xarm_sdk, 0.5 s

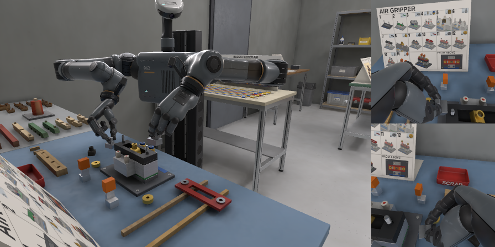R 528 57 89, 11 52 -84, 89 -43 -15, 0, tips 15 34 123, 24 53 125, 6 44 64, -13 41 57. L 579 286 162, -1 -48 -87, -99 -14 9, 0, tips 17 -36 123, 24 -55 125, 6 -45 63, -14 -43 56. Base. Camera 1068 626 375, -85 -44 -30, -46 89 0
right.set_servo_cartesian([528.4, 56.6, 88.6, -170.2, -31.0, 59.3])
right.set_gripper_position(0)
right.move_thumb(15.1, 33.6, 122.9)
right.move_index(24.0, 52.5, 124.5)
right.move_middle(5.6, 43.9, 64.4)
right.move_ring(-13.4, 41.2, 57.5)
left.set_servo_cartesian([578.6, 285.9, 161.9, 174.3, -28.5, -79.4])
left.set_gripper_position(0)
left.move_thumb(16.8, -36.4, 123.0)
left.move_index(24.2, -55.4, 125.0)
left.move_middle(5.6, -45.1, 63.4)
left.move_ring(-13.6, -43.1, 56.3)
base.move(0.0, 0.0, 0.0)

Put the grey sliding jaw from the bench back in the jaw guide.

right.set_servo_cartesian([537.3, 108.5, 163.3, -174.0, -32.6, 55.2])
right.move_thumb(20.0, 50.5, 118.0)
right.move_index(23.0, 36.0, 116.9)
right.move_middle(5.6, 44.8, 63.8)
right.move_ring(-13.4, 42.6, 56.2)
left.set_servo_cartesian([563.4, 230.4, 163.8, 177.4, -34.1, -81.0])
left.set_gripper_position(4)
left.move_thumb(22.6, -53.8, 116.7)
left.move_index(23.2, -37.4, 116.9)
left.move_middle(5.6, -44.6, 63.7)
left.move_ring(-13.4, -42.5, 56.6)
